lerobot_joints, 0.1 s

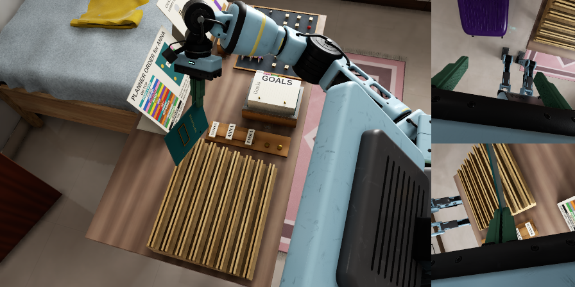R joints 118 41 -57 60 -71 106 -46, 605 -291 277, -7 58 -81, 95 -21 -22, 2. L joints 8 136 58 112 139 -95 56, 369 225 389, 0 0 -100, 0 -100 0, 110. Torso joints 366. Base. Camera 356 151 1036, 20 -40 -89, -95 -29 -9
{"right_j1.pos": 117.8, "right_j2.pos": 41.1, "right_j3.pos": -57.5, "right_j4.pos": 59.8, "right_j5.pos": -71.5, "right_j6.pos": 106.5, "right_j7.pos": -46.2, "right_grip.pos": 2, "left_j1.pos": 8.0, "left_j2.pos": 135.8, "left_j3.pos": 58.3, "left_j4.pos": 111.6, "left_j5.pos": 138.7, "left_j6.pos": -94.6, "left_j7.pos": 55.9, "left_grip.pos": 100, "t1.pos": 366.0, "forward.pos": 0.0, "left.pos": 0.0, "turn_left.pos": 0.0}

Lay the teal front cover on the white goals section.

{"right_j1.pos": 107.5, "right_j2.pos": 52.0, "right_j3.pos": -53.0, "right_j4.pos": 68.5, "right_j5.pos": -61.4, "right_j6.pos": 102.1, "right_j7.pos": -36.1, "right_grip.pos": 0, "left_j1.pos": 8.1, "left_j2.pos": 135.8, "left_j3.pos": 58.4, "left_j4.pos": 111.7, "left_j5.pos": 138.7, "left_j6.pos": -94.7, "left_j7.pos": 55.9, "left_grip.pos": 100, "t1.pos": 365.8, "forward.pos": 0.0, "left.pos": 0.0, "turn_left.pos": 0.0}
